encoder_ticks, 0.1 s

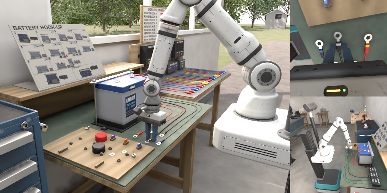R joints -27 39 127 1 14 -60, 424 184 12, 0 1 -100, 100 -8 0, 20. Torso joints 467. Base. Camera -48 1008 487, 50 -82 -30, -85 -52 1
1744,2490,3494,2061,2207,1367,20,467,0,0,2048

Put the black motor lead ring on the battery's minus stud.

1744,2491,3494,2061,2207,1367,0,467,0,0,2048
